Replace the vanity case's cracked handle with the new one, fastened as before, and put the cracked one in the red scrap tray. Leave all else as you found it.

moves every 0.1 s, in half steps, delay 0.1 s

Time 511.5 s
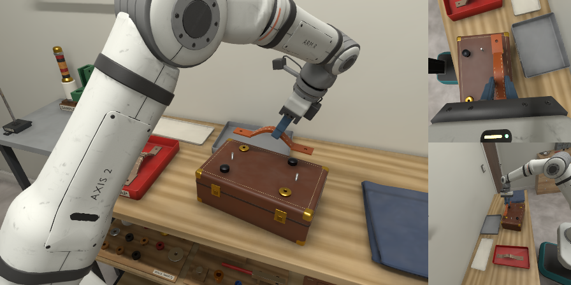C533 R539588395466592519549500587021e488509329

R524516474
hold
hold
hold
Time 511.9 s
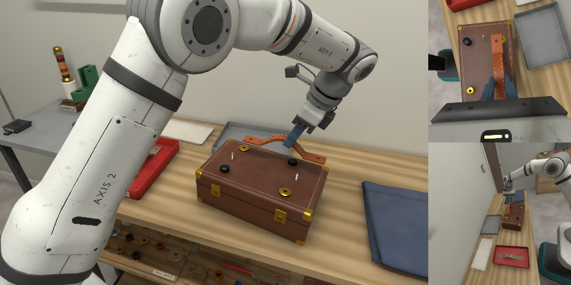C533 R543591390466592519549500587021e491510327

hold
hold
R482500492
R463504484
R448506478501502498500
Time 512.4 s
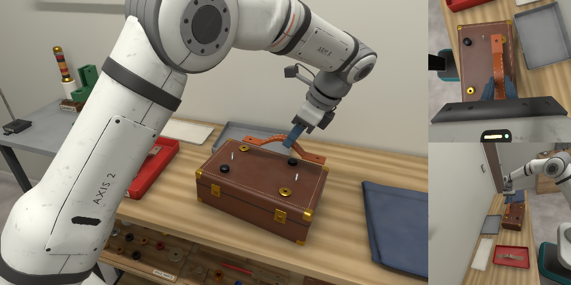C533 R542591390466592519549500587021e490510327

R444510478
R455516482
R474522490
R490524497
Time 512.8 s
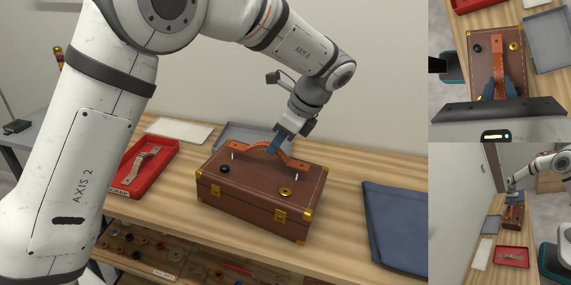C533 R532593386467592520550499586021e483504323

R497522498
R498520499
R500522500
R499526502
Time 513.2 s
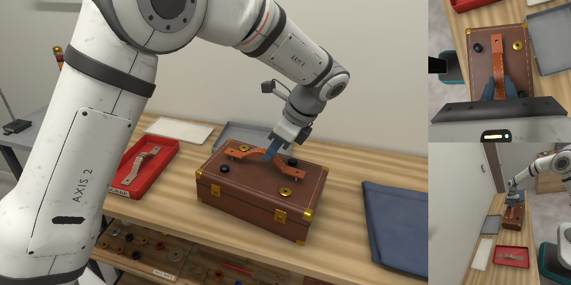C533 R530598385467592519550500587021e483504323

R500526500
R498516499
hold
hold
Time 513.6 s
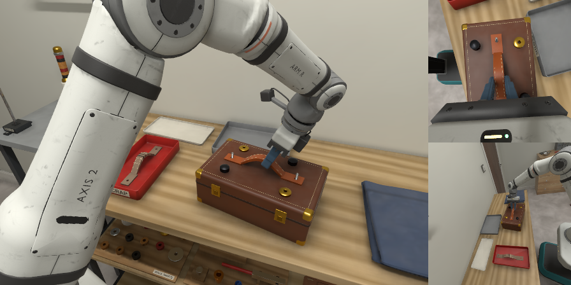C533 R531603385467592519550500587021e484505324

R500502500499500502521
R500498500
R500484500
R499468502500504500500
